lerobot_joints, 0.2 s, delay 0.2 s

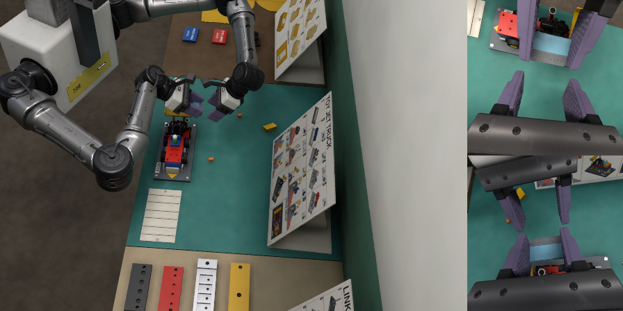R joints 85 14 -89 127 33 -88 84, 437 85 994, 72 38 -59, 47 -88 1, 41. L joints 104 32 -109 92 137 -83 80, 481 112 983, -50 -28 -82, -49 87 0, 56. Torso joints 252. Base. Camera 1046 -914 2194, -27 57 -78, 88 48 5
{"right_j1.pos": 85.4, "right_j2.pos": 13.6, "right_j3.pos": -88.6, "right_j4.pos": 126.6, "right_j5.pos": 32.8, "right_j6.pos": -87.7, "right_j7.pos": 83.9, "right_grip.pos": 44, "left_j1.pos": 104.4, "left_j2.pos": 32.5, "left_j3.pos": -109.2, "left_j4.pos": 92.0, "left_j5.pos": 137.0, "left_j6.pos": -82.8, "left_j7.pos": 79.8, "left_grip.pos": 60, "t1.pos": 252.3, "forward.pos": 0.0, "left.pos": 0.0, "turn_left.pos": 0.0}

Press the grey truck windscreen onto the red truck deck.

{"right_j1.pos": 89.9, "right_j2.pos": 8.7, "right_j3.pos": -87.3, "right_j4.pos": 121.0, "right_j5.pos": 57.1, "right_j6.pos": -105.8, "right_j7.pos": 108.2, "right_grip.pos": 31, "left_j1.pos": 108.1, "left_j2.pos": 34.1, "left_j3.pos": -110.1, "left_j4.pos": 95.7, "left_j5.pos": 121.9, "left_j6.pos": -87.3, "left_j7.pos": 63.3, "left_grip.pos": 60, "t1.pos": 250.5, "forward.pos": 0.0, "left.pos": 0.0, "turn_left.pos": 0.0}
